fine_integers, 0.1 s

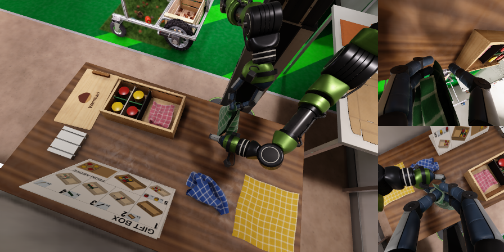R 443 -117 352, 49 -19 -85, -34 -94 0, 0, tips 0 -5 146, 12 5 147, -12 5 148. L 484 -119 145, -36 -41 -84, 17 -91 37, 29, tips 0 24 145, 12 -23 146, -12 -22 146. Base. Camera 776 -191 813, -41 -8 -91, -34 94 7
44289,-11657,35170,28834,-5087,8226,0,0,-537,14612,1151,485,14730,-1152,533,14781,48393,-11892,14537,26729,1318,-5556,2909,0,2364,14550,1151,-2264,14630,-1152,-2246,14629,0,0,0

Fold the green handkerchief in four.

44292,-11679,35172,28838,-5089,8226,0,0,1642,13377,1152,-1233,13881,-1151,-1326,13819,47610,-12106,14567,26595,1297,-5786,2957,0,2376,14560,1151,-2298,14639,-1152,-2279,14638,-3,2,2
